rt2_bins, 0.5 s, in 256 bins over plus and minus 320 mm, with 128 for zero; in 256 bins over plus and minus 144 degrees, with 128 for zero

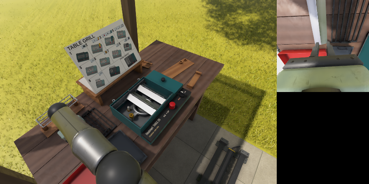R 721 26 101, -1 -1 -100, 6 -100 1, 25. Base. Camera 265 39 775, 48 -46 -75, -74 -67 -7

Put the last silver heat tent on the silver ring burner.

0 134 133 112 128 128 128 197 128 128 128
